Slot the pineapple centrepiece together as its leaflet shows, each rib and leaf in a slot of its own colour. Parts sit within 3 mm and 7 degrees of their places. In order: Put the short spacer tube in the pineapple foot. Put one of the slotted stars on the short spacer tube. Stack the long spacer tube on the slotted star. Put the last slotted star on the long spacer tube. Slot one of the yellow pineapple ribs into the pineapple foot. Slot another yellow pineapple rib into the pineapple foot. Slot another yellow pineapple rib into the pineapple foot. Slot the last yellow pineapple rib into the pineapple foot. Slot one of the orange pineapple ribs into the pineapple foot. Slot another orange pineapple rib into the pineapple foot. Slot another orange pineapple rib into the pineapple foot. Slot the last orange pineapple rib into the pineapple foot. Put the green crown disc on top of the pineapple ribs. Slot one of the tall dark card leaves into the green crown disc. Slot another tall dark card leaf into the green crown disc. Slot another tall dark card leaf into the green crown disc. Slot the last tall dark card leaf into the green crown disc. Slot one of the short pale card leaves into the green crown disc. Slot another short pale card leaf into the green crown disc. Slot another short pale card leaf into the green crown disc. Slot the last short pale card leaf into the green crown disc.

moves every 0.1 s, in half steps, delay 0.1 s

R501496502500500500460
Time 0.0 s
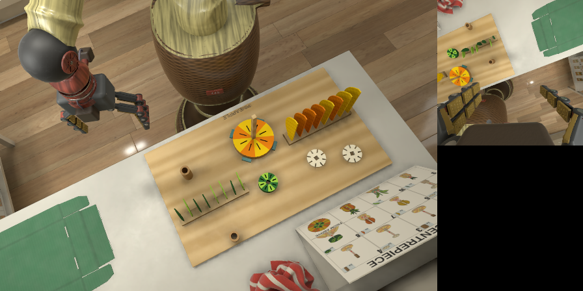C570 R425671325500600500401500488132e460558413

R510492492502500501460
R526482480504500501460
R551480455506498502500
R577486433510496501500
R594498417512496501460
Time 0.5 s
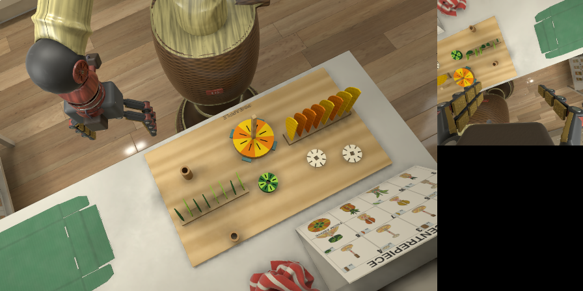C570 R433668319499600504401499487122e461559410

R600504410512498501460
R600510410513498499460
R599514414513496499460
R597522416513496499461
R597528416510496501500
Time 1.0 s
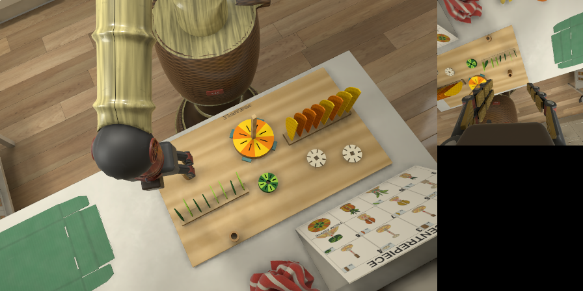C570 R459671295497599517401500484077e465567385

R594542417510496501500
R591550420510498501500
R581564426510498501500
R571578436510498501500
R553584454506498500500
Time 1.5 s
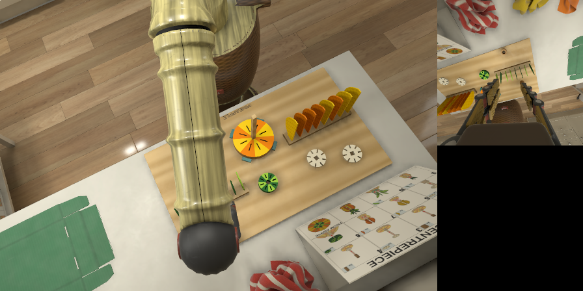C570 R484685273494596528402499481052e476586357

R532580473
R513562489499500498500
R501542498
R496522501
R496508501
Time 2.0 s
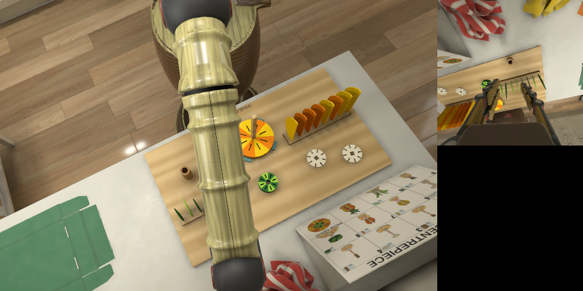C570 R491702267494595531402500481052e481601345

R498500501
hold
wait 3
R495494503
R495492505
hold
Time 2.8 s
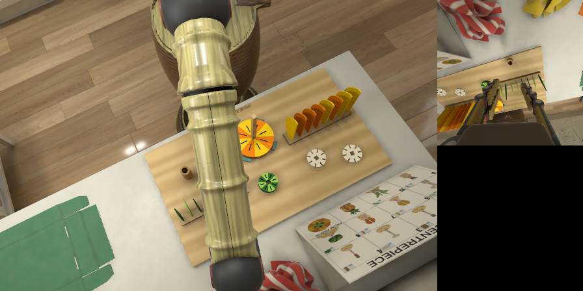C570 R490702267494595530402500481052e481601345

hold
hold
hold
R498502501
R498514501e501530488
R497528503e501544488
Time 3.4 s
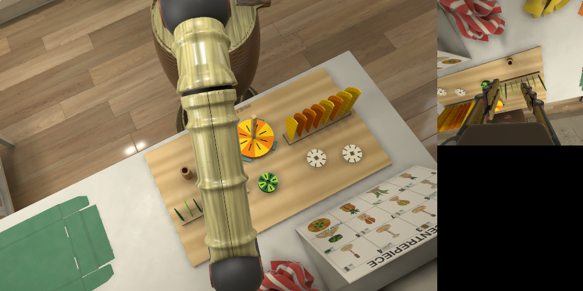C570 R490703267494595530402500481052e481601345

R497542503e501556488
R498544501e501556488
R498538501e501552488
R497530503e501548490
R497530503e501550490
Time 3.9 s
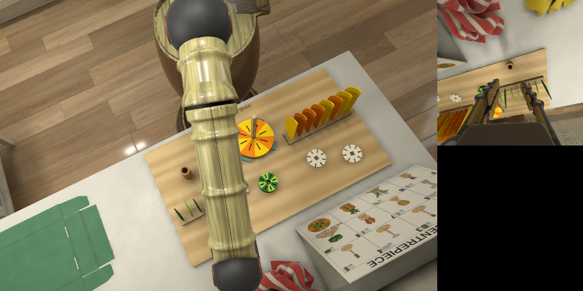C570 R490714267494595530402500481052e481610345

R497532503e501552490
R498534501e501552490
R499534502e501552490
R499534502e503552490
R498532501e501550490
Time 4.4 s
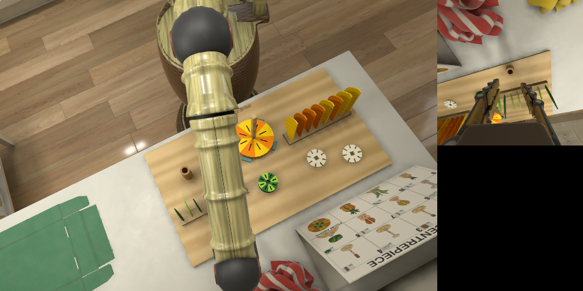C570 R490724268494595530402500481052e481620345

R497530503e501548490
R497530503e501548490
R497524503e502546492
R498512501e502536492
hold
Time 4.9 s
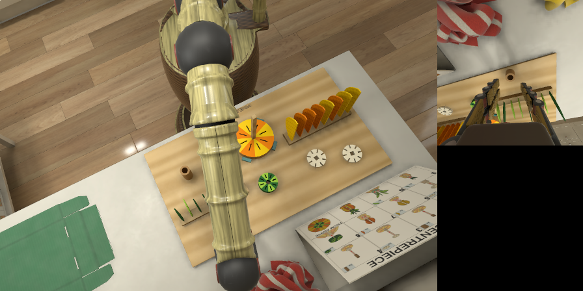C570 R490732268494595530402500481052e481629345

hold
hold
hold
R498518501
R498538501
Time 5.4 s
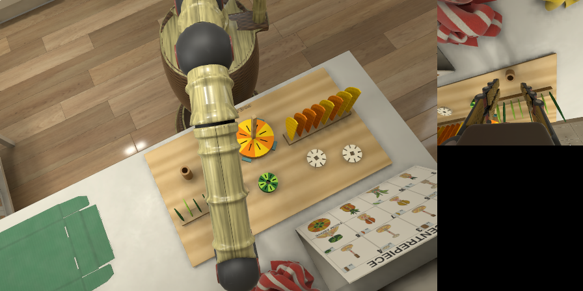C570 R490732267494595530402500481052e481630345

R498550501
R498548501
R497538503
R499522504
R499508504
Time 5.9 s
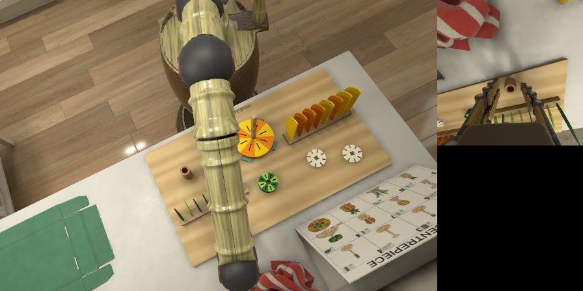C570 R490744267494595531402500481052e481636342

hold
hold
hold
R498496501500498500467
hold
hold
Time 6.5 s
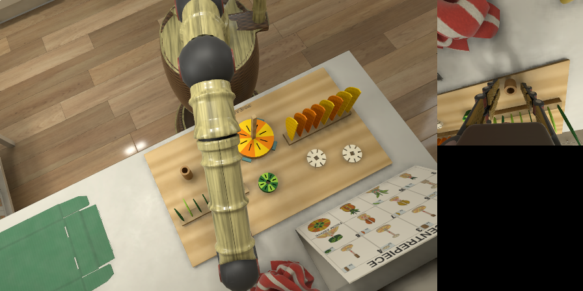C570 R490745267494595530402500480052e481636342

hold
hold
hold
hold
hold
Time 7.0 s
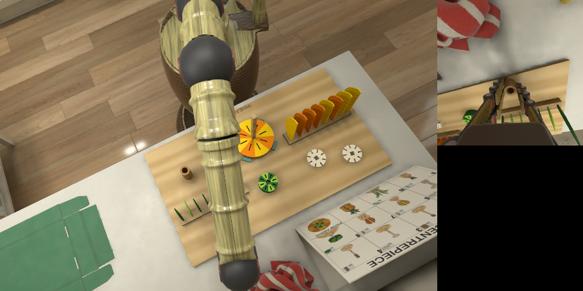C570 R490745267494595530402500480027e482636342

hold
hold
hold
R498498501500500500490
R498484501
R498462501
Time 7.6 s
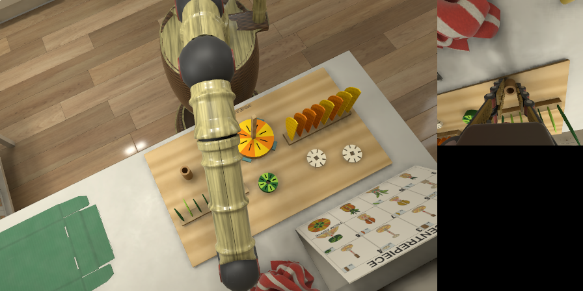C570 R490745267494595530402500480026e482636342

R498430506
R500402515
R505384528501498498500
R509382546501496498500
R512390563502494501500
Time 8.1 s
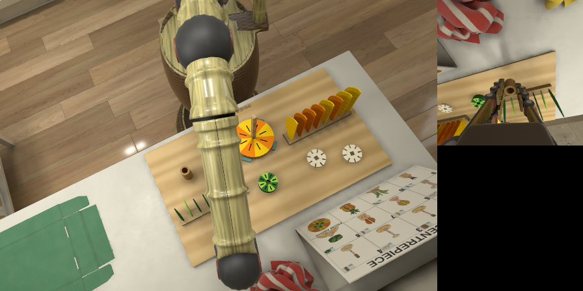C570 R491726270494595530402500479026e481626349

R516400581502492501500
R521412594502490501500
R523424603502490501500
R524438612502490501500
R525450616504490499500
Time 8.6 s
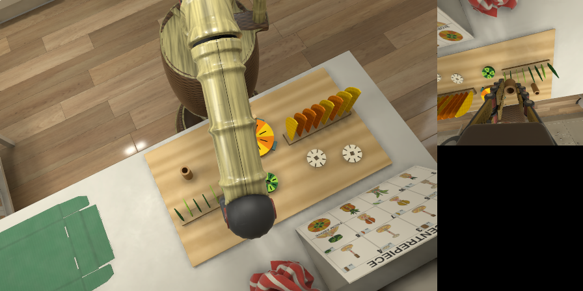C570 R495702292491596528404500472026e481605371

R526458621504488499500
R526468623502488501500
R526476621502488501500
R525484618502490499500
R522494605504490499500
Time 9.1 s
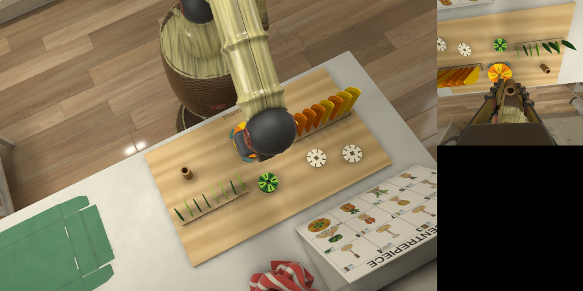C570 R502692323488596527408499462026e480591399

R516502587504490499500
R513510561
R507514535502498499500
R502512515
R498506506
